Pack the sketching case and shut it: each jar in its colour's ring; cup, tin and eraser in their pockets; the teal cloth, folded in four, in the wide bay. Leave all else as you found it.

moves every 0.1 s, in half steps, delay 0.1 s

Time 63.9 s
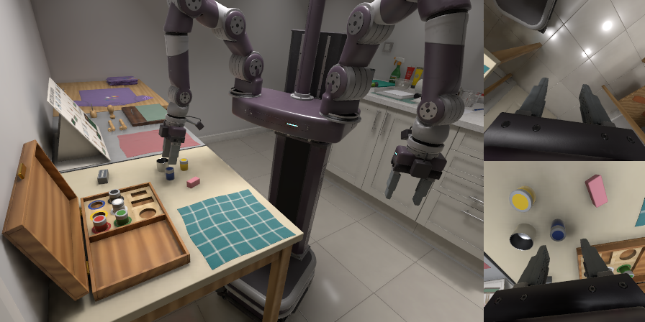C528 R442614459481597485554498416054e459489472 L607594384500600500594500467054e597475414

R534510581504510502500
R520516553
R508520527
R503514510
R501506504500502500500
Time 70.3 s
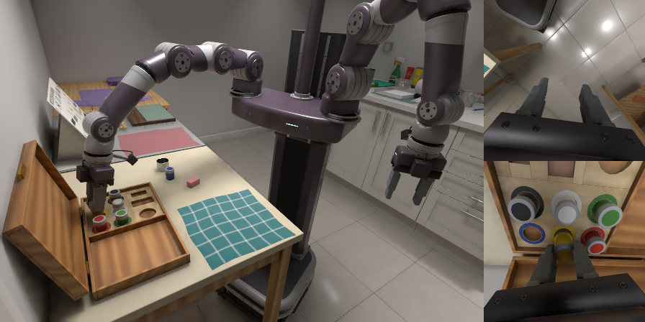C528 R404622397484597483574500432031e453528450 L607594384500600500594500467054e597475414

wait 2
R500500503
R500502503
R500506503
R501508502
R501510502
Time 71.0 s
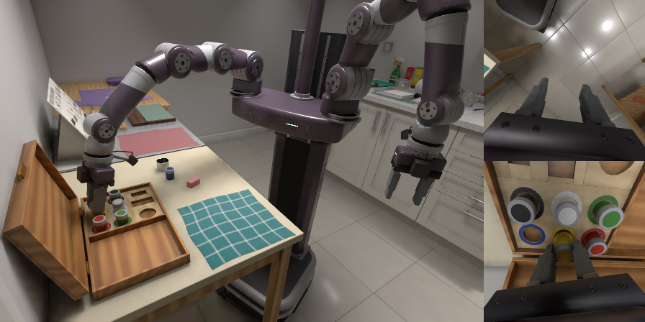C528 R404623397484597483574500432031e452528450 L607594384500600500594500467054e597475414

R501508502
R500508503
R500508503
R500506503500500500510
R502502503500500500507
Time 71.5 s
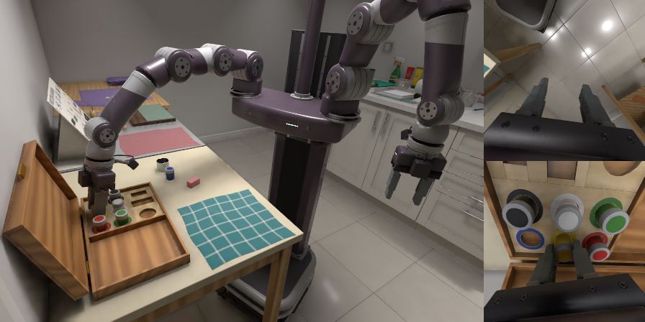C528 R404626397484597483574500432031e452531449 L607594384500600500594500467054e597475414

hold
hold
hold
hold
hold
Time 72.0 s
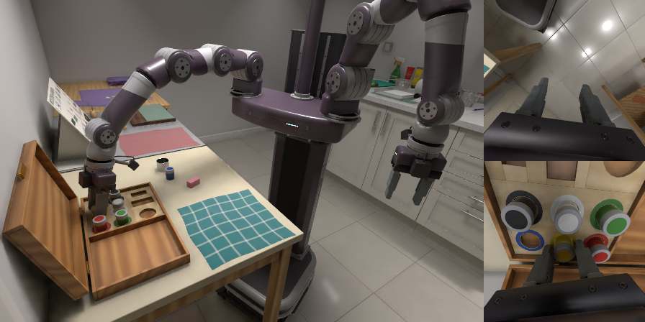C528 R404627397484597483574500432038e452531449 L607594384500600500594500467054e597475414

hold
R500480503
R501464504
R510460515
R519466533502502499503
R532472556502504496500
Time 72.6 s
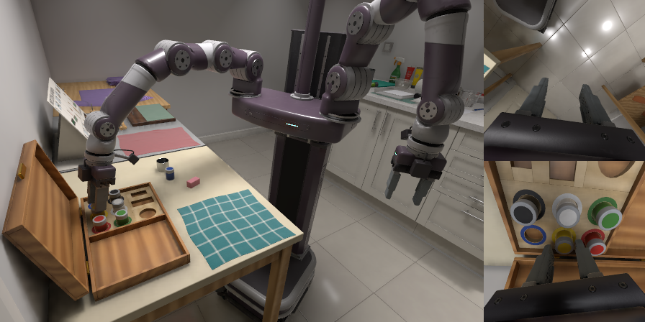C528 R405621398484597483574500432038e453525450 L607594384500600500594500467054e597475414

R545478576502506496504
R553482589503508495500
R555488592505508493503
R555492594505510493500
R555494594505510493504
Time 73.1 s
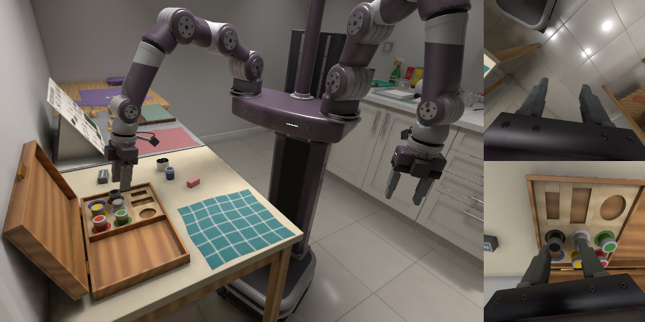C528 R417616418486598485570499428048e455504457 L607594384500600500594500467054e597475414

R555496592506508495500
R555498592505508496500
R556500593503508495500
R553502593505508493500
R549504584505508493500
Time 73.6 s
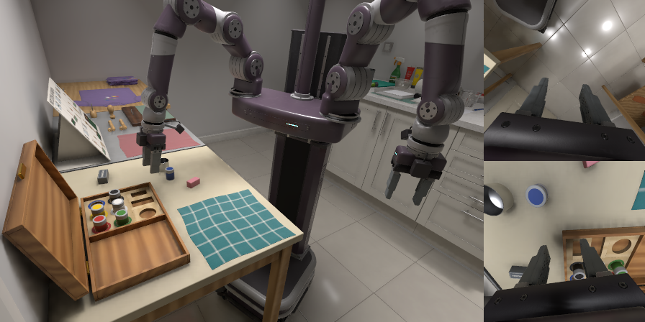C528 R431615443488599489564499423052e458493467 L607594384500600500594500467054e597475414

R540508570505506496503
R527516547
R511520524e483512498 Le498500501
R503514510e486510496
R501504504e493504498 Le498500501
